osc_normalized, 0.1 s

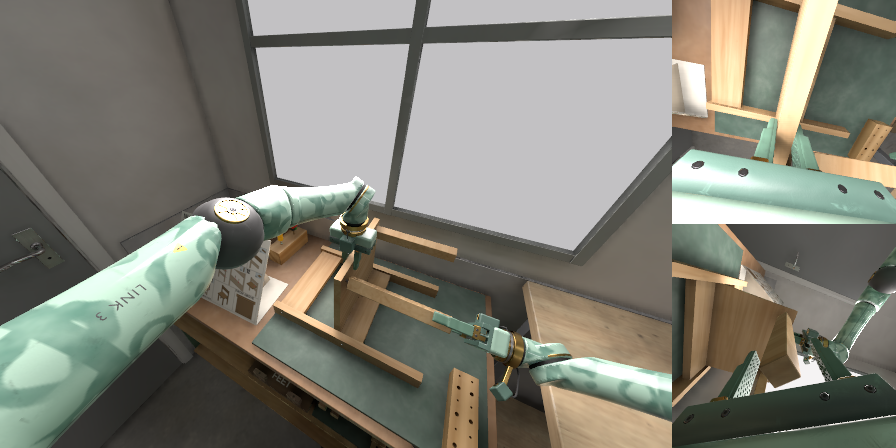R 415 -206 259, 41 91 0, -50 22 84, 72. L 562 -11 275, -1 1 -100, -41 -91 0, 20. Base. Head 3 36. Camera 120 5 734, 80 5 -59, 6 -100 0

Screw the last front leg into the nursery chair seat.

[-0.003, -0.003, 0.000, -0.142, -0.298, 0.005, -0.30, 0.000, 0.000, 0.000, 0.000, 0.000, 0.000, 1.00, 0.000, 0.000, 0.000, 0.000, 0.000]
